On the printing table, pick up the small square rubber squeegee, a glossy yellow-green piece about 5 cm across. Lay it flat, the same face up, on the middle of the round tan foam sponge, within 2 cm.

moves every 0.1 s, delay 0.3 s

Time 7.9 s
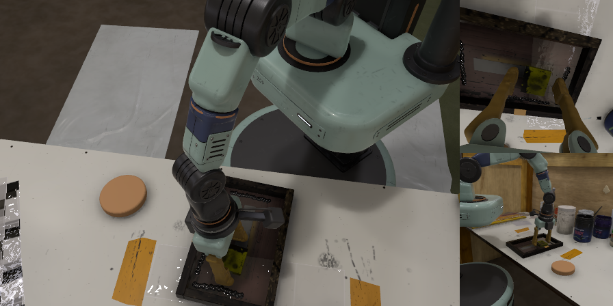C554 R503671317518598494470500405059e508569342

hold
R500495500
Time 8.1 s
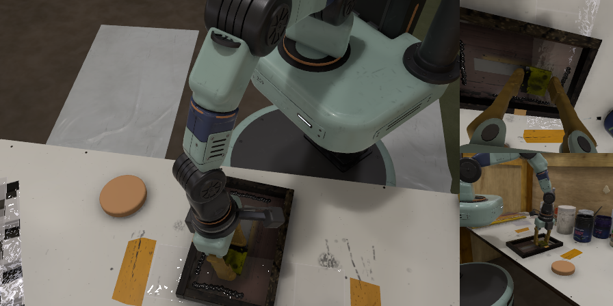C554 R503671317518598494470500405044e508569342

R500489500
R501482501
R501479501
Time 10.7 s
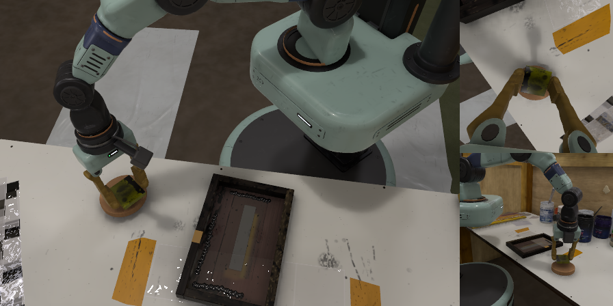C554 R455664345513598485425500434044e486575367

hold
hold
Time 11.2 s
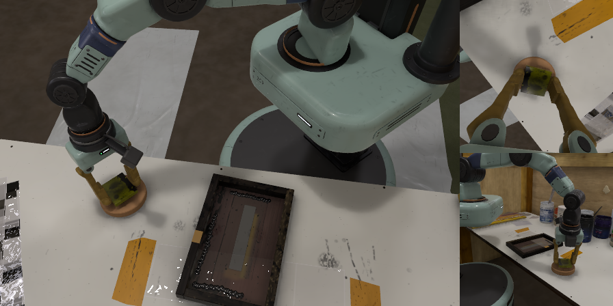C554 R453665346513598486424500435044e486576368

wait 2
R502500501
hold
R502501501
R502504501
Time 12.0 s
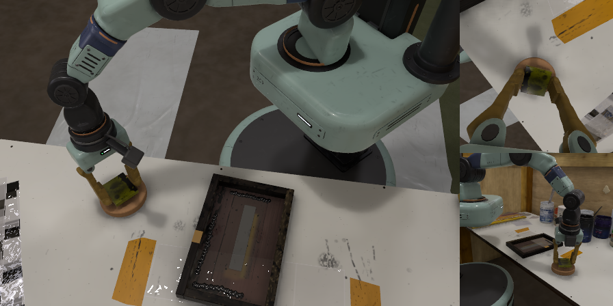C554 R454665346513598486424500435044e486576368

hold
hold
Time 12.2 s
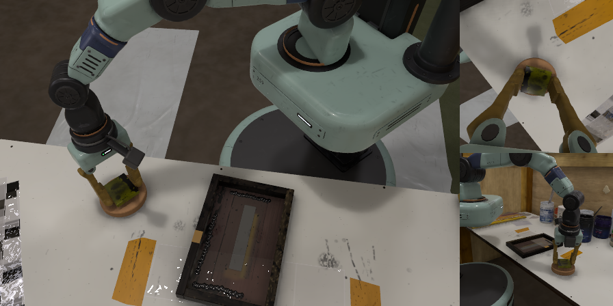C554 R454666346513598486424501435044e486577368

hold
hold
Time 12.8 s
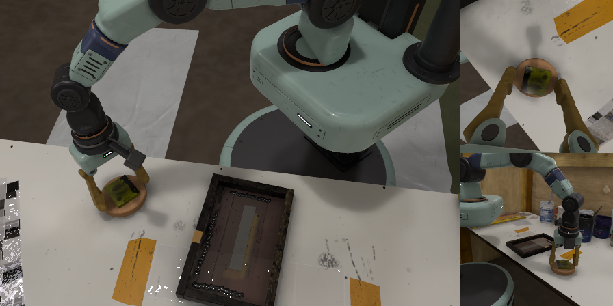C554 R454667346513598486424501435071e486577368

R499461503
R499456504
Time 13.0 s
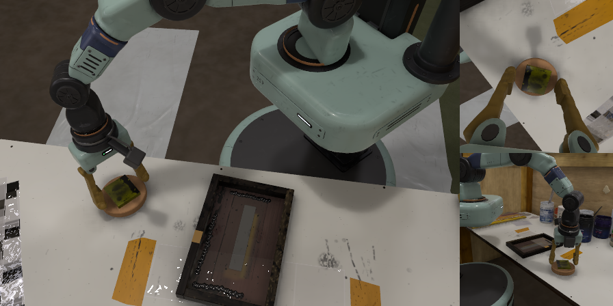C554 R454663346513598486424500435071e486574368

R499457504
R499467503
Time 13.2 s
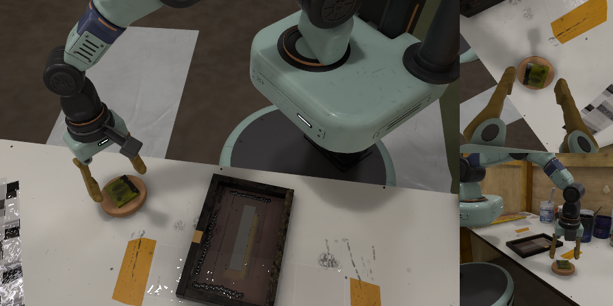C554 R453655347512598486424500435071e488569369

R500478502
R501490501
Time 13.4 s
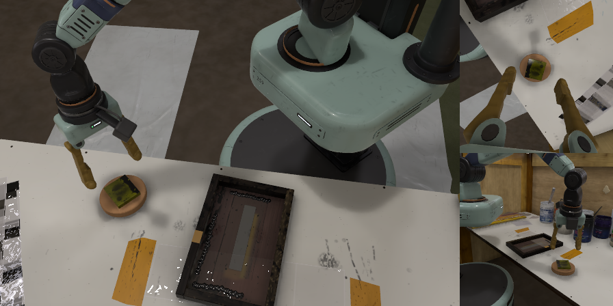C554 R453645348512598486424500435071e490564370

hold
hold
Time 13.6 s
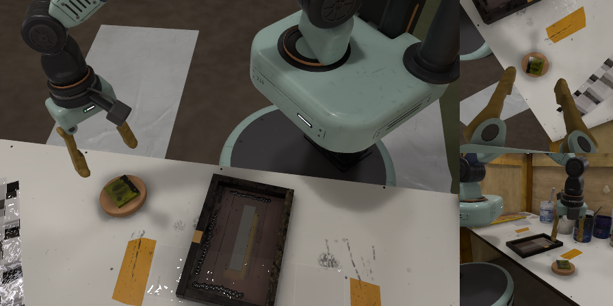C554 R453640348512598486424500435071e491562371

hold
hold
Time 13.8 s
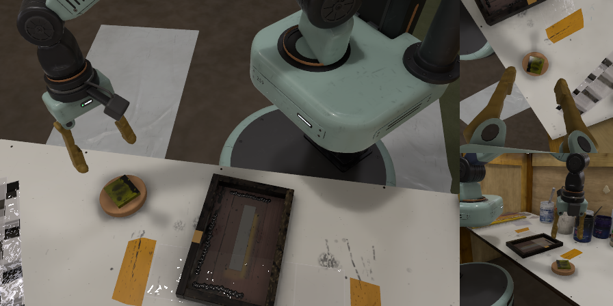C554 R453639348513598486424500435071e491562371

hold
hold
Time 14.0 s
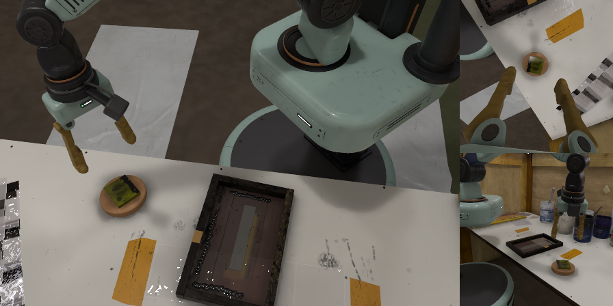C554 R453640348513598486424501435071e491562371

hold
hold
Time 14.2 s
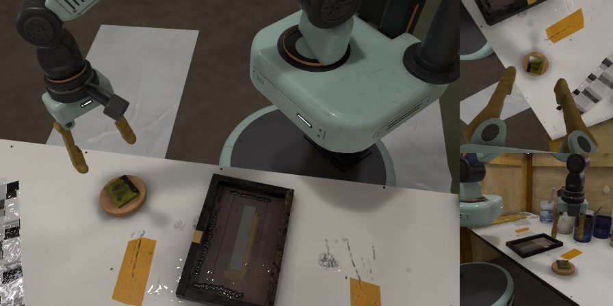C554 R453640348513598486424501435071e491562371

hold
hold
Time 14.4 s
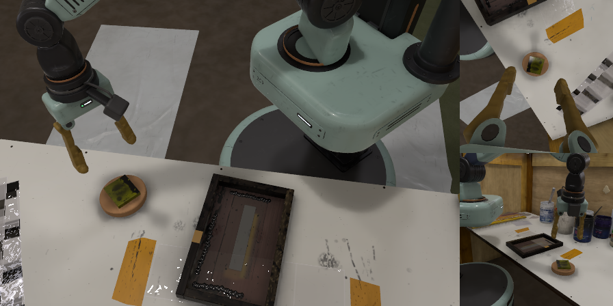C554 R453640348513598486424501435071e491562371

hold
hold
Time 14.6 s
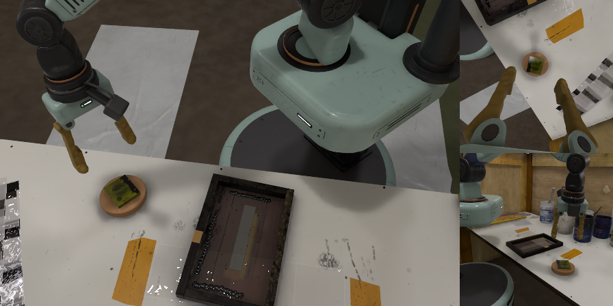C554 R453640348513598486424501435071e491562371

done
